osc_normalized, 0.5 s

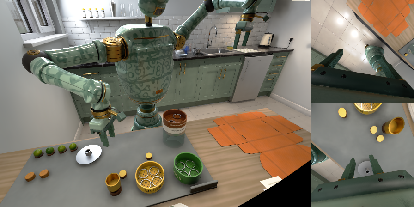R 339 -439 956, 1 0 -100, 62 -78 1, 42. L 424 392 1232, 0 0 -100, 0 -100 0, 110. Base. Camera 781 -557 1366, -66 55 -51, 64 77 -2

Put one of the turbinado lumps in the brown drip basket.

[-0.290, -0.628, -0.187, -0.007, -0.001, 0.301, 0.24, 0.000, 0.000, 0.000, 0.000, 0.000, 0.000, -1.00, 0.000, 0.000, 0.000]
